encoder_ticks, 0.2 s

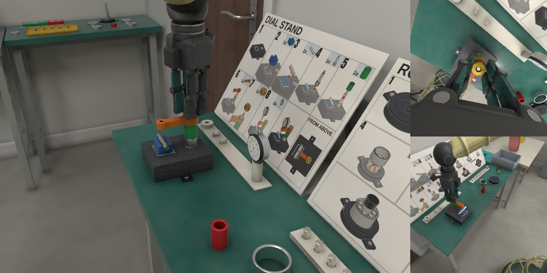R joints 127 26 54 98 -58 -71 42, 753 -57 135, 0 0 -100, 24 -97 0, 26. Torso joints 487. Camera 450 -730 460, 39 79 -48, 89 -45 -1
3489,2341,2665,3158,1389,1243,2526,26,487

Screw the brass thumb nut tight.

3525,2317,2613,3158,1431,1278,2819,17,486
